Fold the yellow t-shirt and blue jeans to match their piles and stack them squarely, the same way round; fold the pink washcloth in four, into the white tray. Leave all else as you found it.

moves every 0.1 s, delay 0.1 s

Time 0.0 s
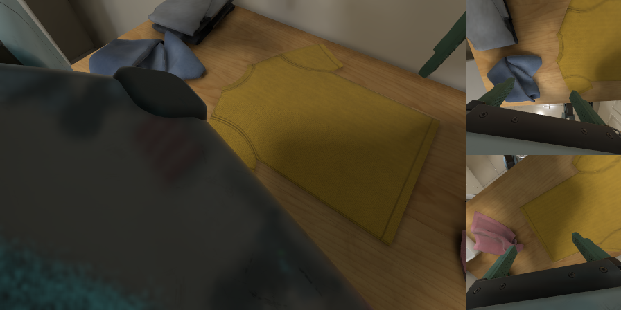C560 R566543289500600501440500580110e585501216 L478537358499600500560500420110e407501334 E553560

hold
E491494
E467479
E434457
E402436
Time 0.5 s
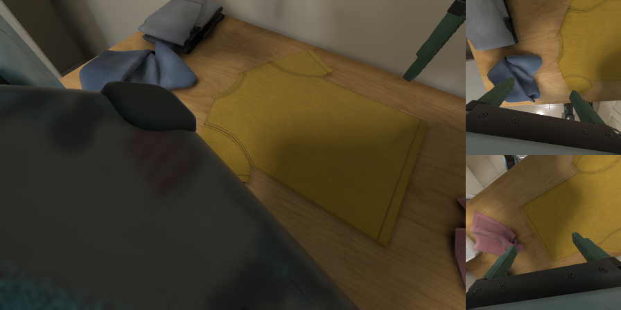C557 R562544293500600501434500575110e586502221 L468538355499600500566500425110e400502326 E549557

E378420
E367414
E372416
E391429
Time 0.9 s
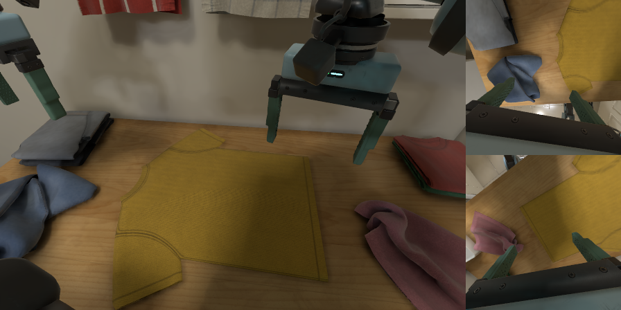C538 R522552311500600501406500533110e578509261 L410546318499600499595500468110e365510260 E519538

E423450
hold
hold
hold
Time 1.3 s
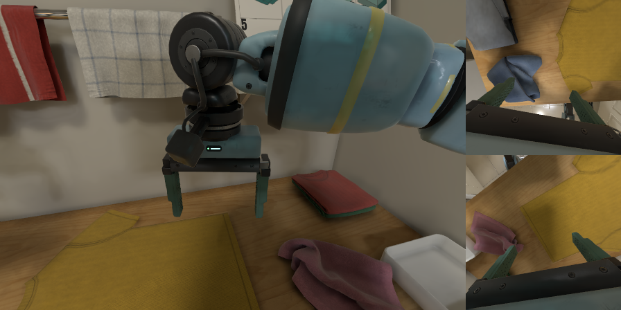C526 R493557312500600501400500500110e563515283 L385551283500600499600500500110e361515213 E501525

hold
hold
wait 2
E497507
E488529
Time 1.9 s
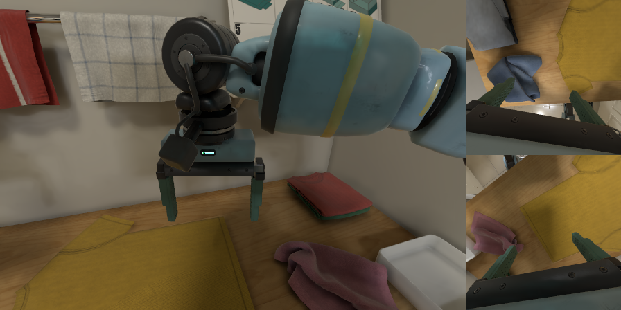C525 R492557312500600501400500499110e562515284 L384551282500600499600500501110e361515211 E500525

E477559
E467582
E465587
E473568
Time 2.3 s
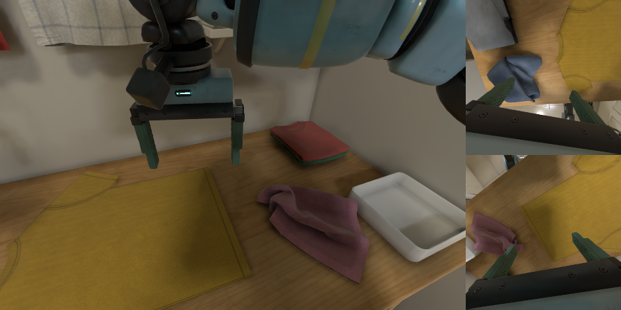C540 R483551313500600501401500490110e556509291 L379545272500600499599500511110e363509199 E494539

hold
hold
hold
hold
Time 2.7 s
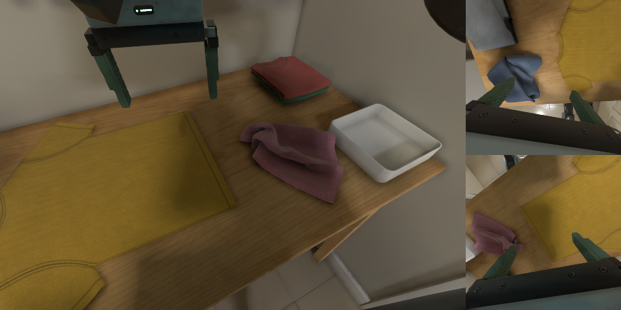C550 R477546314500600501402500483110e551504297 L376541266500600499598500518110e365504192 E490550

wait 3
E508498
E531493
E564486
E597479
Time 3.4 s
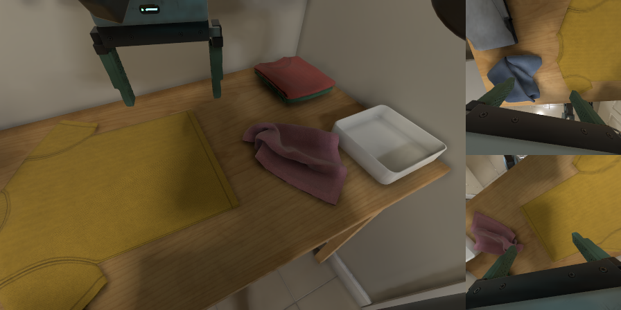C550 R480547314500600501401500486110e553505295 L377541270500600499599500514110e364505197 E492549

E618474
E624472
E611475
E582481
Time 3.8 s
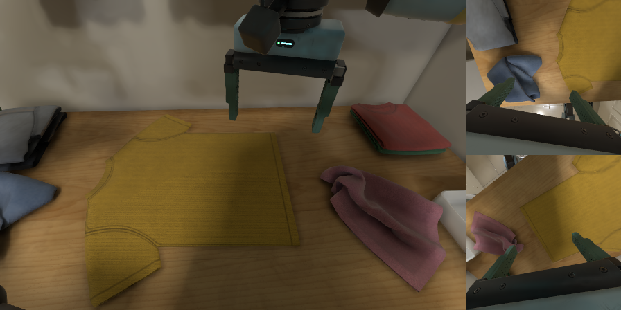C544 R520549313500600501405500531110e578507263 L409543318499600499595500469110e364507259 E518544

E547490
hold
hold
hold
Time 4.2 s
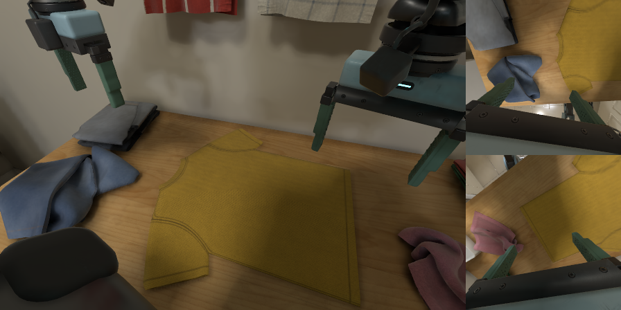C540 R544550303500600501418500557110e585508239 L438545339499600499583500444110e379508294 E535540

hold
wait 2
E495499
E477495
E447490
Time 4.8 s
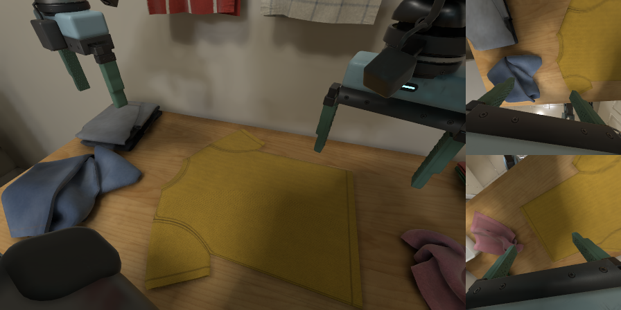C540 R543551303500600501417500556110e585508240 L437545339499600499583500444110e378509294 E534540

E413483
E384478
E364474
E357473
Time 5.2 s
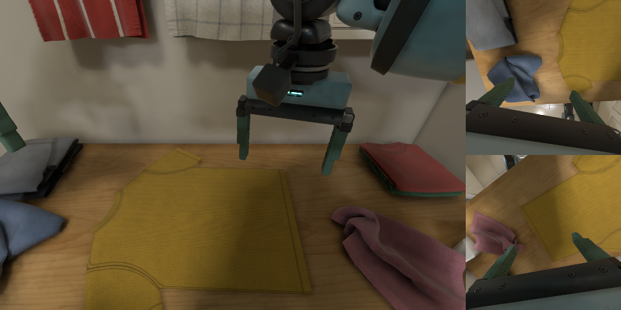C536 R512552313500600501402500522110e574510270 L400547307500600499598500479110e362510243 E513536

E362474
E381477
E411483
E447490
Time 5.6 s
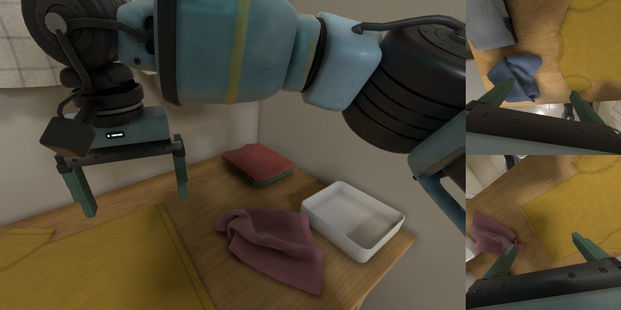C530 R461555304499600500407500465110e537513302 L371549238500600499593500536110e374513164 E480529

hold
hold
hold
hold
